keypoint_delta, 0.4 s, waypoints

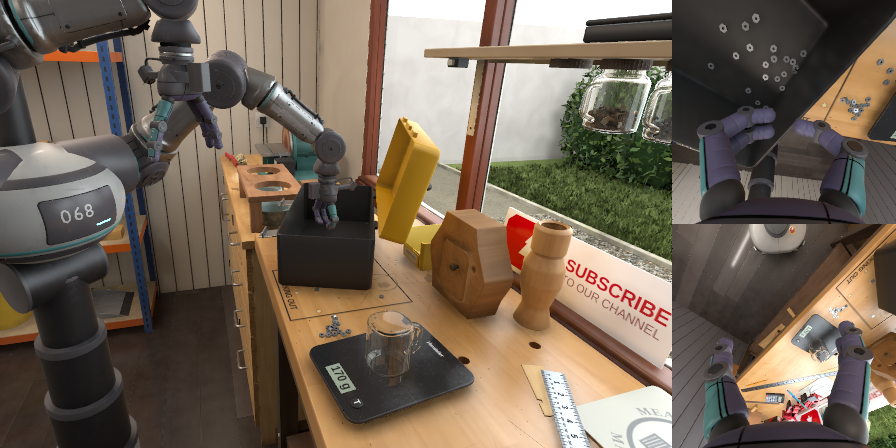R -183 104 511, 0 100 0, 46 0 89, 83, tips 0 -50 96, 8 49 97, -8 49 97. L -11 324 800, 0 100 0, 43 0 -90, 13, tips 0 12 84, 8 -12 85, -8 -12 84. Camera 462, 1 37 93, 100 -3 0

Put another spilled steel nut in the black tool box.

R500500500 L496507337514500507487499497t500500500i500500500m500500500
